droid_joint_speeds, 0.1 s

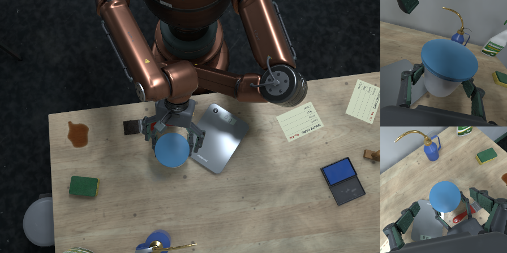R joints 123 -10 -85 30 -81 71 -137, 581 376 211, 45 19 -87, 39 -92 0, 138. L joints 83 75 -107 136 20 -99 131, 591 381 96, 68 55 -48, 63 -78 0, 97. Torso joints 386. Camera 643 500 1159, -14 -12 -98, -60 80 -1

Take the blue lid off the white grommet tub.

[-0.13, -0.10, -0.06, -0.10, -0.04, -0.11, -0.02, 0.00, 0.00, 0.00, 0.00, 0.00, 0.00, 0.00, 0.00, 0.33, 0.000]
